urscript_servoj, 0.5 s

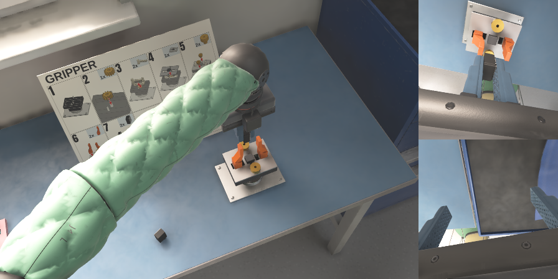R joints 112 54 -91 96 -76 105 -136, 774 -355 364, 0 0 -100, 0 -100 0, 110. L joints 122 44 -116 118 109 -77 60, 664 157 209, 0 -1 -100, -11 -99 1, 14. Torso joints 519. Camera 257 397 969, 49 -19 -85, -48 -88 -8
servoj([1.9505, 0.9458, -1.5806, 1.6762, -1.3182, 1.8370, -2.3775]) # right
rq_move(0) # right
servoj([2.1327, 0.7724, -2.0178, 2.0597, 1.9031, -1.3513, 1.0496]) # left
rq_move(221) # left
set_torso([0.519])

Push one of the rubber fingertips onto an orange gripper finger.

servoj([1.9508, 0.9464, -1.5806, 1.6771, -1.3183, 1.8372, -2.3773]) # right
servoj([2.1243, 0.7880, -2.0233, 2.0607, 1.8859, -1.3588, 1.0126]) # left
rq_move(255) # left
